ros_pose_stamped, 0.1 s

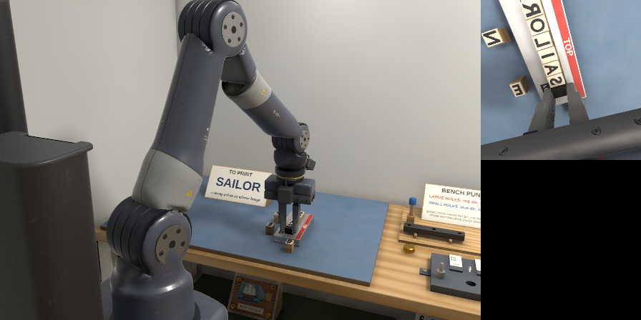R 441 -121 50, 1 -2 -100, 6 -100 2, 19. Base. Camera -502 -433 537, 86 40 -31, 43 -90 0
pose: {position: {x: 0.4407, y: -0.1206, z: 0.0503}, orientation: {x: 1.000, y: 0.029, z: 0.003, w: 0.010}}
gripper: {position: 0.0187}
base: {forward: 0.0000, left: 0.0000, turn_left: 0.000}

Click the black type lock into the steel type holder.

pose: {position: {x: 0.4410, y: -0.1219, z: 0.0477}, orientation: {x: 1.000, y: 0.028, z: 0.002, w: 0.000}}
gripper: {position: 0.0000}
